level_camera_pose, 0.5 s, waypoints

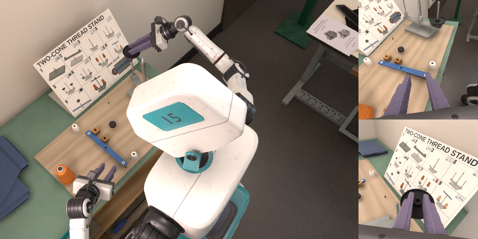R -192 1123 968, -85 53 -7, -7 1 100, 21. L -255 1190 444, 15 66 74, 98 0 -20, 34. Base. Camera 1334, 1 88 48, 100 -1 0
R452781492415553493493501600021 L436797361515566574598500480034 B500500500

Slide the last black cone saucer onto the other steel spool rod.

R452783480415553494492500600009
